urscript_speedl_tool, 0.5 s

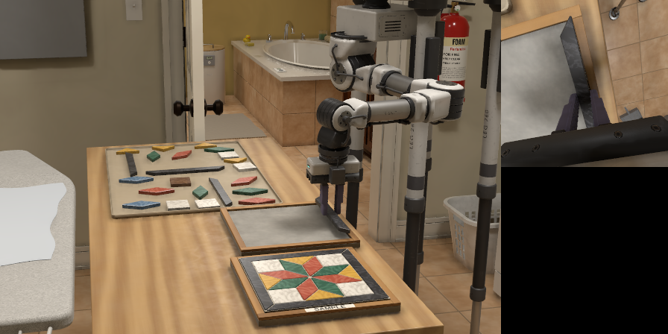R 183 609 1656, -1 100 6, 98 0 19, 20. Base. Camera 655, 0 29 96, 100 0 0

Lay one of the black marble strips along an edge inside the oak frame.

speedl(in_tool([-0.002, -0.001, 0.002, 0.02, -0.08, -0.03]), a=5)
rq_move(222)
set_base([0.000, 0.000, 0.000])
